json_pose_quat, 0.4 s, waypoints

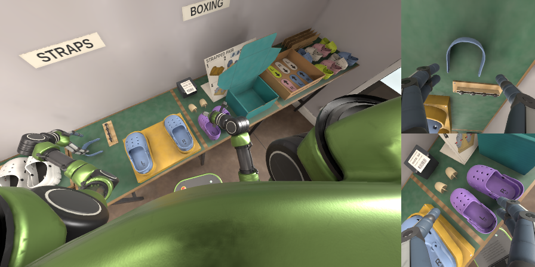R 447 -186 962, 54 -12 -84, -51 -84 -20, 105, tips 0 -62 145, 12 60 147, -12 60 147. L 518 599 868, 5 -18 -98, 96 28 0, 103, tips 0 61 146, 12 -59 146, -12 -59 146. Base. Camera 90 -13 1620, 39 -10 -92, -25 -97 0
{"right": {"position": [0.447, -0.186, 0.962], "rotation": [0.023, -0.915, 0.283, -0.286], "gripper": 0.105, "thumb": [0.000, -0.062, 0.145], "index": [0.012, 0.060, 0.147], "middle": [-0.012, 0.060, 0.147]}, "left": {"position": [0.518, 0.599, 0.868], "rotation": [0.073, 0.598, 0.796, -0.057], "gripper": 0.103, "thumb": [0.000, 0.061, 0.146], "index": [0.012, -0.059, 0.146], "middle": [-0.012, -0.059, 0.146]}, "base": [0.000, 0.000, 0.000]}

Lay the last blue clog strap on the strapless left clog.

{"right": {"thumb": [0.000, -0.061, 0.145], "middle": [-0.012, 0.061, 0.147]}, "left": {"position": [0.511, 0.594, 0.803], "rotation": [0.072, 0.618, 0.780, -0.059], "gripper": 0.104, "thumb": [0.000, 0.061, 0.145], "index": [0.012, -0.060, 0.146], "middle": [-0.012, -0.060, 0.146]}}
